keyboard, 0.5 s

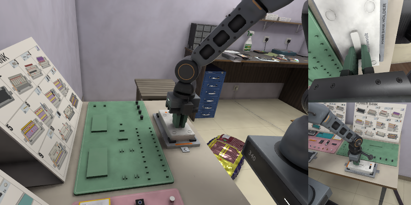R 116 339 554, 0 100 0, 97 0 23, 11. Base. Camera 1192, 4 44 90, 100 -9 0

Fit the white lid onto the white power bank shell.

> f1 x11
